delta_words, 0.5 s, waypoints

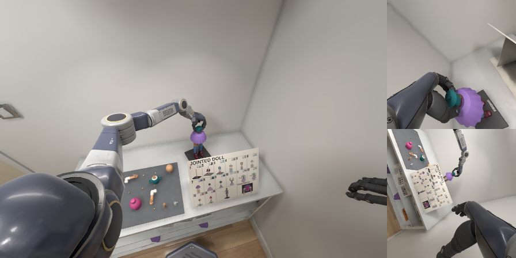R 456 355 90, 26 94 22, -62 0 78, 96, tips 15 -12 123, 21 106 124, 4 106 125, -13 107 122, -28 104 102. L 34 558 610, 1 100 2, -86 2 -51, 33, tips 15 -22 124, 23 -70 125, 6 -71 125, -10 -43 56, -22 -42 51. Base. Camera 849, 0 68 74, 100 0 0

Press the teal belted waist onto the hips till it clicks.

R away 2 tipaway 0 L up 5 tipaway 0 close 15t503479495i499510498m501510498r500500500l500500500 B500500500
